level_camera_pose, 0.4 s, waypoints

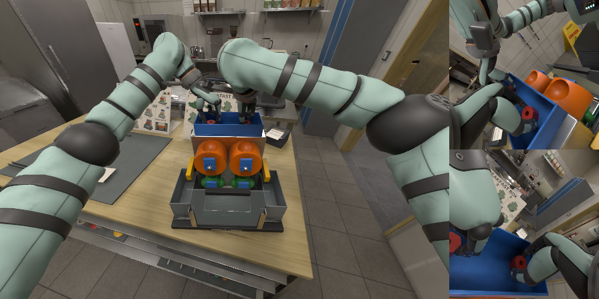R 65 227 415, 0 100 0, 51 0 86, 13, tips 14 22 104, 13 58 106, 5 38 53. L -44 227 419, 0 100 -1, -97 0 24, 13, tips 13 -22 104, 12 -58 106, 6 -37 53. Base. Camera 552, 0 63 78, 100 0 0
R516557354500600500551500586013t500500500i500500500m500500500 L489557355500600499403500524013t500500500i500500500m500500500 B500500500

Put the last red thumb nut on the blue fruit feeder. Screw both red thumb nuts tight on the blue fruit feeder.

R516557353500600500493500600017t500497500i501501500 L489557354500600499407500464018t500503500i500497500
